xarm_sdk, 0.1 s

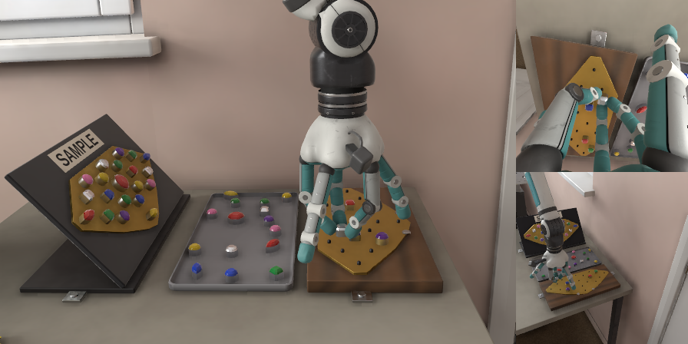R 652 82 802, 0 0 -100, -69 73 0, 13, tips 0 -14 146, 100 -33 140, 9 12 147, -9 12 147, -90 -29 145. Base. Camera 598 -587 1100, -8 95 -31, 100 6 -5
arm.set_servo_cartesian([652.5, 82.3, 802.3, -179.9, -0.1, -136.6])
arm.set_gripper_position(71)
arm.move_thumb(0.0, -14.3, 146.3)
arm.move_index(100.2, -32.7, 139.8)
arm.move_middle(8.9, 12.0, 146.6)
arm.move_ring(-8.7, 11.8, 146.7)
arm.move_little(-90.1, -29.5, 144.7)
base.move(0.0, 0.0, 0.0)

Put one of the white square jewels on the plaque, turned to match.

arm.set_servo_cartesian([652.9, 82.3, 796.8, -179.9, 0.0, -136.6])
arm.set_gripper_position(0)
arm.move_thumb(0.0, -10.8, 144.3)
arm.move_index(100.0, -32.6, 140.2)
arm.move_middle(6.9, 9.5, 144.6)
arm.move_ring(-6.7, 9.3, 144.7)
arm.move_little(-90.0, -29.5, 144.8)
